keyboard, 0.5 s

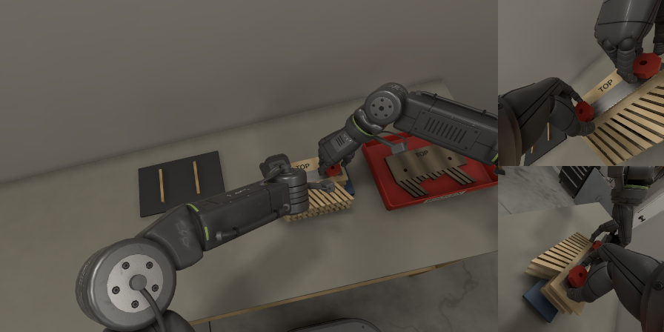R 119 695 317, 2 100 0, -93 2 -37, 27, tips 12 12 104, 13 66 105, 5 37 61, -8 36 53, -18 33 48. L 1 695 293, 0 100 -1, 22 -1 -98, 26, tips 13 -13 104, 13 -65 106, 5 -37 62, -8 -34 55, -18 -33 48. Base. Camera 814, -10 90 43, 99 11 0

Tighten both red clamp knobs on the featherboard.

R> r1 e5 x25 thumb 3 29 -7 index 4 -28 -8 middle 0 0 -5 ring 0 0 -3 little 1 0 -3 L> s1 e5 x22 thumb 2 -23 -6 index 3 24 -7 middle 0 0 -2 ring 0 0 -3 little 0 0 -2
